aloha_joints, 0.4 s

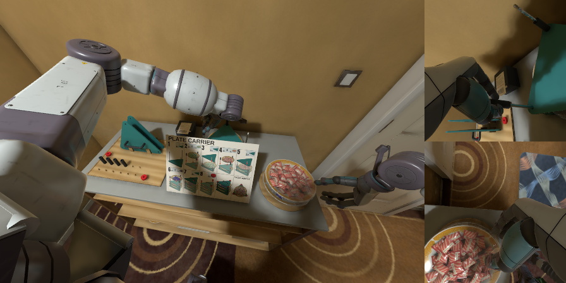R joints 80 73 -86 120 81 -73 152, 534 -292 159, 18 68 -71, -18 -69 -70, 48, tips 21 24 153, 30 92 154, 6 93 155. L joints 106 40 -115 107 53 -105 93, 650 291 208, -25 46 -85, -82 -57 -7, 3, tips 23 -41 153, 24 -74 155, 9 -56 78. Torso joints 557. Base. Head 22 46. Camera 119 30 708, 65 26 -72, 37 -93 0
[1.845, 0.705, -2.013, 1.867, 0.923, -1.826, 1.627, 0.03, 0.023, -0.041, 0.153, 0.024, -0.074, 0.155, 0.009, -0.056, 0.078, 1.395, 1.273, -1.506, 2.099, 1.410, -1.273, 2.658, 0.41, 0.021, 0.024, 0.153, 0.030, 0.092, 0.154, 0.006, 0.093, 0.155, 0.557, 0.000, 0.000, 0.000, 0.384, 0.798]

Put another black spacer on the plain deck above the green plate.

[1.755, 0.674, -2.049, 1.816, 0.855, -1.771, 1.687, 0.00, 0.023, -0.049, 0.151, 0.025, -0.066, 0.153, 0.009, -0.056, 0.078, 1.396, 1.275, -1.505, 2.101, 1.410, -1.272, 2.659, 0.41, 0.021, 0.024, 0.154, 0.030, 0.093, 0.154, 0.006, 0.093, 0.155, 0.556, 0.000, 0.000, -0.001, 0.383, 0.798]
